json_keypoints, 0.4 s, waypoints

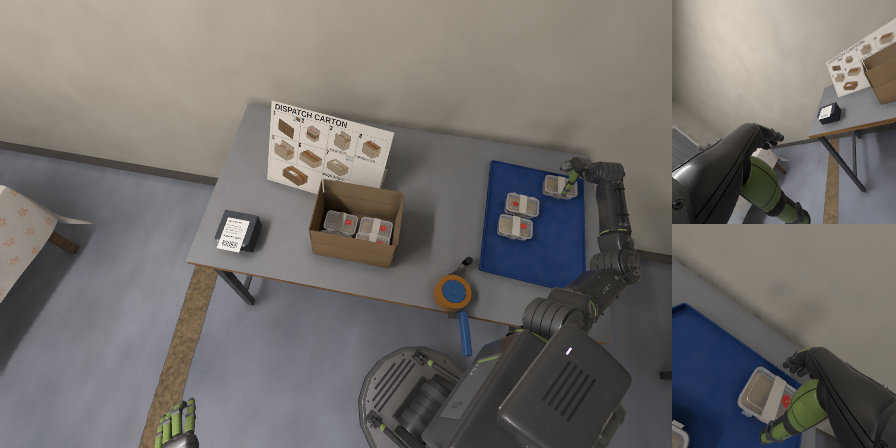R 160 -851 879, -1 1 -100, 44 -90 -1, 90, tips 15 -6 125, 21 99 125, 4 99 125, -12 100 122, -28 99 105. L 465 441 1123, 38 -18 -91, -82 38 -42, 96, tips 15 13 123, 21 -105 124, 4 -106 125, -13 -107 122, -28 -104 102. Base. Camera 292 207 1977, 29 -32 -90, -74 -67 0
{"right": {"points": [161.0, -851.7, 999.3, 135.4, -801.8, 879.8, 184.1, -900.3, 878.8], "thumb": [14.8, -5.8, 124.7], "index": [20.8, 99.0, 125.4], "middle": [4.1, 99.0, 125.4], "ring": [-12.3, 99.7, 121.8], "little": [-28.1, 99.0, 105.2]}, "left": {"points": [420.4, 462.6, 1232.5, 417.6, 463.4, 1099.2, 513.3, 418.9, 1147.4], "thumb": [15.0, 12.5, 122.6], "index": [21.4, -105.4, 124.4], "middle": [4.4, -106.4, 125.1], "ring": [-12.7, -106.9, 121.7], "little": [-28.1, -104.3, 101.9]}, "base": [0.0, 0.0, 0.000]}

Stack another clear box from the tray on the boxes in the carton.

{"right": {"points": [160.8, -850.8, 962.9, 139.7, -809.4, 843.2, 180.2, -891.4, 842.7], "thumb": [14.8, 5.2, 124.7], "index": [20.8, 87.0, 125.4], "middle": [4.1, 87.0, 125.4], "ring": [-12.3, 88.7, 121.8], "little": [-27.1, 89.0, 109.2]}, "left": {"points": [420.2, 462.7, 1232.9, 417.4, 463.4, 1099.7, 513.1, 419.0, 1147.8], "thumb": [15.0, 12.2, 123.0], "index": [21.4, -105.4, 124.5], "middle": [4.4, -106.1, 125.1], "ring": [-12.6, -106.5, 121.6], "little": [-28.0, -103.8, 102.3]}, "base": [0.1, -0.1, 0.000]}
